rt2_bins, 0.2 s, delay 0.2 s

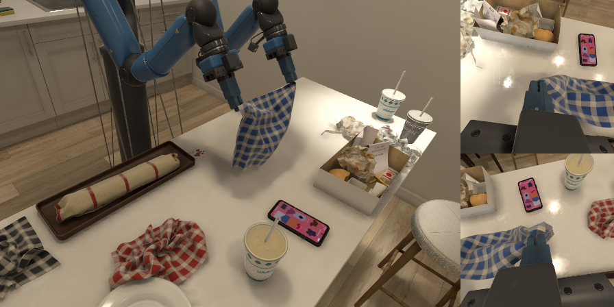R 628 -128 1190, 61 -1 -79, -1 -100 0, 3. L 630 123 1188, 61 -1 -79, -1 -100 1, 2. Base. Camera 1043 -650 1560, -49 61 -63, 73 67 9

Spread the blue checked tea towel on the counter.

0 129 139 132 128 126 129 245 129 138 132 128 127 129 246 128 128 128
